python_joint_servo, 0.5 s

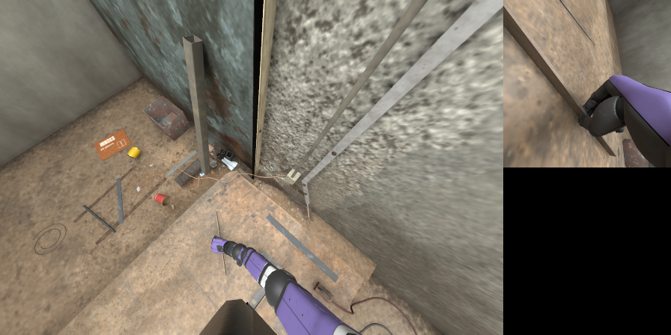R joints -11 5 30 -11 7 -49, 343 114 17, 33 -23 -91, 57 82 0, 0, tips 15 40 122, 20 55 121, 8 55 123, -8 31 75, -18 31 67. Torso joints 23. Base. Camera 237 -42 1080, 24 -27 -93, -74 -67 0
arm.servo_j([-0.198, 0.093, 0.519, -0.189, 0.116, -0.861])
arm.gripper.move(0.000)
arm.move_thumb(0.015, 0.040, 0.122)
arm.move_index(0.020, 0.055, 0.121)
arm.move_middle(0.008, 0.055, 0.123)
arm.move_ring(-0.008, 0.031, 0.075)
arm.move_little(-0.018, 0.031, 0.067)
torso.move(0.023)
base.move(0.000, 0.000, 0.000)

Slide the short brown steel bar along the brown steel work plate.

arm.move_thumb(0.020, 0.075, 0.100)
arm.move_index(0.020, 0.039, 0.114)
arm.move_middle(0.004, 0.036, 0.112)
arm.move_ring(-0.008, 0.029, 0.068)
arm.move_little(-0.016, 0.030, 0.060)
